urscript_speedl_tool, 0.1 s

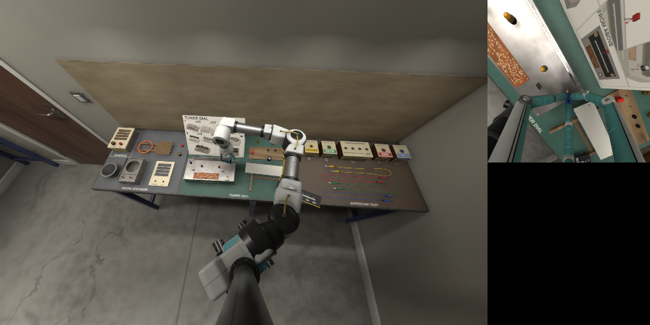R -91 949 507, 7 100 4, 89 -8 45, 8, tips 0 -10 199, 8 5 199, -10 6 199. Base. Head -35 62. Camera 1080, 0 89 46, 100 0 0

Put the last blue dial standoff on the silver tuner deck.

speedl(in_tool([0.002, 0.002, 0.054, 0.00, 0.00, 0.00]), a=5)
rq_move(255)
set_thumb([0.000, 0.000, 0.000])
set_index([0.000, 0.000, 0.000])
set_middle([0.000, 0.000, 0.000])
set_base([0.000, 0.000, 0.00])
set_head([0.00, 0.00])
